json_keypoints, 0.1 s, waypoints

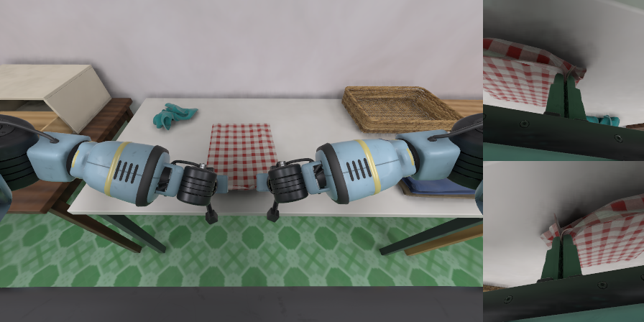R 502 -99 67, 55 -1 -83, 0 100 -1, 2. L 498 93 66, 56 1 -83, 0 100 1, 2. Base. Head 0 50. Camera 192 0 543, 64 0 -77, 0 -100 0
{"right": {"points": [435.5, -97.5, 166.5, 502.1, -109.8, 66.8, 502.2, -87.5, 66.6]}, "left": {"points": [430.9, 92.3, 165.4, 497.8, 104.3, 65.8, 497.8, 81.9, 65.6]}, "base": [0.0, 0.0, 0.000], "head": [-0.002, 0.872]}

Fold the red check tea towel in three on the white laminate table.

{"right": {"points": [500.6, -96.7, 200.3, 538.6, -109.0, 86.6, 538.7, -86.6, 86.4]}, "left": {"points": [496.7, 91.9, 199.8, 534.5, 102.9, 86.0, 534.5, 82.9, 85.8]}, "base": [-0.6, 0.0, 0.000], "head": [-0.002, 0.877]}
